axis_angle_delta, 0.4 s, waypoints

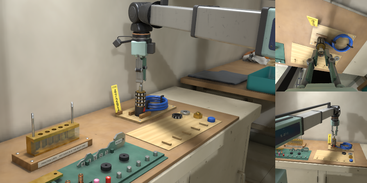R 830 -327 153, -2 -4 -100, 31 -95 3, 21. Base. Camera 159 579 412, 58 -77 -27, -79 -61 4

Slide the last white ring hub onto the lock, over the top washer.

position: 0.0 0.0 -1.6; rotation: -0.61 0.70 0.38 0.7; gripper: 1.3
base: 0.0 0.0 0.0
